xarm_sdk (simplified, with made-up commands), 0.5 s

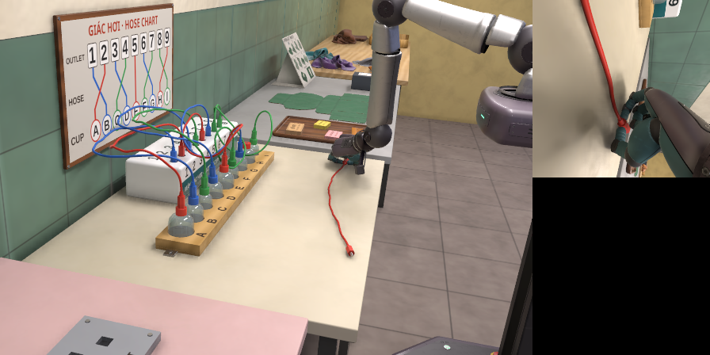R 470 -308 2, -13 -72 -68, 98 -19 1, 2, tips 18 35 104, 21 60 105, 6 44 71, -10 40 63, -21 39 56. Base. Camera 368 1385 566, 19 -92 -35, -97 -23 6
arm.set_servo_cartesian([470.1, -308.0, 1.9, 178.8, 47.4, 78.2])
arm.set_gripper_position(14)
arm.move_thumb(17.8, 35.2, 104.0)
arm.move_index(20.8, 60.0, 104.8)
arm.move_middle(6.2, 43.6, 71.0)
arm.move_ring(-9.9, 40.0, 63.2)
arm.move_little(-21.0, 39.1, 56.4)
base.move(0.0, 0.0, 0.0)

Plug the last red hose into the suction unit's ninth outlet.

arm.set_servo_cartesian([467.4, -304.5, 4.6, 180.2, 47.1, 79.3])
arm.set_gripper_position(0)
arm.move_thumb(19.5, 50.3, 96.7)
arm.move_index(21.7, 44.0, 97.8)
arm.move_middle(6.2, 43.7, 65.6)
arm.move_ring(-9.9, 40.6, 58.1)
arm.move_little(-20.8, 40.0, 53.5)
